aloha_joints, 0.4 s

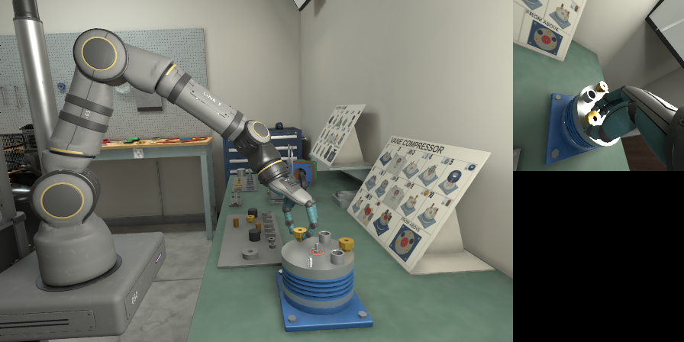R joints -21 14 -10 114 -46 37 88, 503 17 121, 1 2 -100, 75 -67 0, 21, tips 13 22 104, 20 56 105, 5 55 105. Torso joints 486. Base. Camera 407 -560 368, 2 98 -20, 100 -3 -4
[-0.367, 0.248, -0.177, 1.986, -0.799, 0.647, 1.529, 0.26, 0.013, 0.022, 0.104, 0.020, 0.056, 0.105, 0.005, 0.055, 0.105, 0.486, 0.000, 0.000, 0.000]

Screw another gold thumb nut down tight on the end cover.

[-0.433, 0.651, -0.243, 1.402, -0.432, 1.439, 2.200, 0.07, 0.016, 0.034, 0.101, 0.019, 0.047, 0.103, 0.005, 0.050, 0.103, 0.486, 0.000, 0.000, 0.000]
